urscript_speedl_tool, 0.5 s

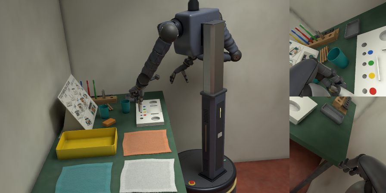R 204 823 2240, 0 100 0, -100 0 7, 96, tips 15 -12 123, 21 106 124, 4 106 125, -13 107 122, -28 104 102. L -91 767 1785, -2 100 6, 53 6 -85, 10, tips 15 -32 124, 26 -59 127, 4 -54 124, -11 -43 56, -22 -42 51. Base. Camera 906, -3 38 92, 100 7 0

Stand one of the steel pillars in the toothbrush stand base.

speedl(in_tool([0.000, 0.000, 0.000, 0.00, 0.00, 0.00]), a=5) # right
rq_move(0) # right
set_thumb([0.000, 0.000, 0.000]) # right
set_index([0.000, 0.000, 0.000]) # right
set_middle([0.000, 0.000, 0.000]) # right
set_ring([0.000, 0.000, 0.000]) # right
set_little([0.000, 0.000, 0.000]) # right
speedl(in_tool([-0.001, 0.020, 0.054, 0.00, 0.00, 0.00]), a=5) # left
rq_move(255) # left
set_thumb([-0.001, 0.004, 0.004]) # left
set_index([0.000, 0.000, 0.000]) # left
set_middle([0.000, -0.002, 0.002]) # left
set_ring([0.000, 0.000, 0.000]) # left
set_little([0.000, 0.000, 0.000]) # left
set_base([0.000, 0.000, 0.000])
